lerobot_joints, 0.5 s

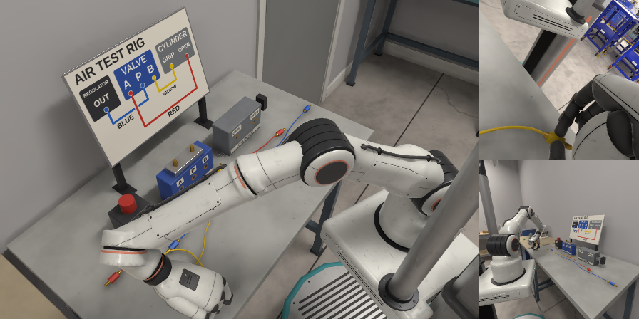R joints -75 52 66 -24 118 165, 162 548 26, 0 -2 -100, -69 -73 1, 0, tips 25 51 155, 27 79 157, 9 64 89, -14 61 80, -31 59 73. Torso joints 530. Base. Camera -209 670 957, 58 -34 -74, -51 -86 0
{"j1.pos": -75.0, "j2.pos": 52.4, "j3.pos": 65.5, "j4.pos": -23.6, "j5.pos": 118.3, "j6.pos": 165.5, "grip.pos": 0, "thumb_x.pos": 25.0, "thumb_y.pos": 51.1, "thumb_z.pos": 155.2, "index_x.pos": 27.3, "index_y.pos": 78.6, "index_z.pos": 157.3, "middle_x.pos": 9.4, "middle_y.pos": 64.3, "middle_z.pos": 89.1, "ring_x.pos": -14.0, "ring_y.pos": 61.2, "ring_z.pos": 79.6, "little_x.pos": -31.4, "little_y.pos": 59.2, "little_z.pos": 72.6, "t1.pos": 530.0, "forward.pos": 0.0, "left.pos": 0.0, "turn_left.pos": 0.0}

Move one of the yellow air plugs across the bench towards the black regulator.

{"j1.pos": -74.3, "j2.pos": 52.9, "j3.pos": 67.6, "j4.pos": -19.6, "j5.pos": 112.8, "j6.pos": 168.0, "grip.pos": 0, "thumb_x.pos": 29.6, "thumb_y.pos": 71.2, "thumb_z.pos": 144.1, "index_x.pos": 29.8, "index_y.pos": 59.6, "index_z.pos": 145.1, "middle_x.pos": 9.4, "middle_y.pos": 64.4, "middle_z.pos": 89.1, "ring_x.pos": -14.1, "ring_y.pos": 61.5, "ring_z.pos": 79.2, "little_x.pos": -30.9, "little_y.pos": 59.1, "little_z.pos": 72.7, "t1.pos": 530.0, "forward.pos": -0.1, "left.pos": -0.1, "turn_left.pos": 0.0}
